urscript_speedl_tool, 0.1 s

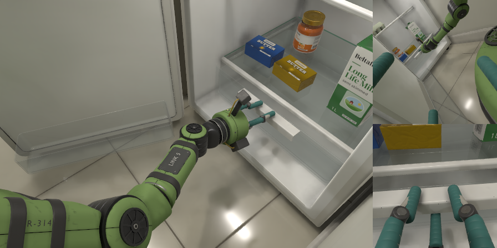R 170 579 485, 81 24 54, 58 -48 -66, 39. L -612 355 320, 99 7 -12, -13 13 -98, 102. Camera 774, -5 78 62, 100 6 0

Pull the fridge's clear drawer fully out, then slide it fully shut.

speedl(in_tool([0.014, 0.003, 0.051, 0.00, 0.00, 0.00]), a=5) # right
rq_move(181) # right
speedl(in_tool([0.000, 0.000, 0.000, 0.00, 0.00, 0.00]), a=5) # left
rq_move(0) # left
